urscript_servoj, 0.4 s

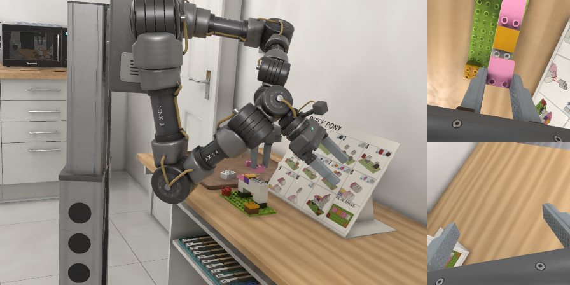R joints 6 -3 22 135 -43 -88 50, 502 -346 252, 75 -22 -63, -42 -89 -19, 110. L joints 87 4 -115 109 -67 -11 126, 395 50 138, 0 0 -100, 92 38 0, 30. Torso joints 846. Base. Camera 112 -1443 566, 9 97 -24, 99 -7 7
servoj([0.1045, -0.0467, 0.3884, 2.3605, -0.7499, -1.5431, 0.8734]) # right
rq_move(0) # right
servoj([1.5127, 0.0678, -2.0018, 1.9067, -1.1730, -0.1943, 2.2065]) # left
rq_move(185) # left
set_torso([0.846])
set_base([0.000, 0.000, 0.0000])

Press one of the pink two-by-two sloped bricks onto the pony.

servoj([0.1044, -0.0474, 0.3883, 2.3611, -0.7487, -1.5434, 0.8722]) # right
servoj([1.5060, 0.0658, -2.0051, 1.8979, -1.1720, -0.1970, 2.2003]) # left
rq_move(255) # left
set_base([0.000, 0.000, -0.0001])
